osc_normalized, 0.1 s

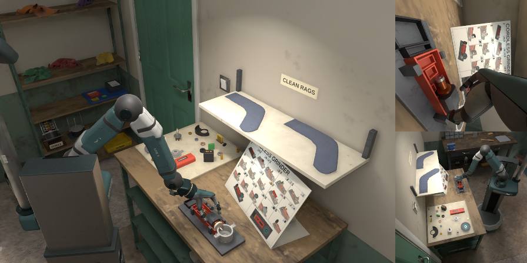R -21 -527 77, -49 -30 -82, 50 -87 2, 36, tips 15 12 124, 15 82 126, 6 44 74. Base. Camera -1024 -409 1139, 84 -6 -54, -8 -100 -2

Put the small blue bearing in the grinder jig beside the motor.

[0.000, 0.001, 0.024, 0.000, 0.000, 0.000, 0.25, 0.000, 0.000, 0.000, 0.000, 0.000, 0.000, 0.000, 0.000, 0.000, 0.000, 0.000, 0.000]
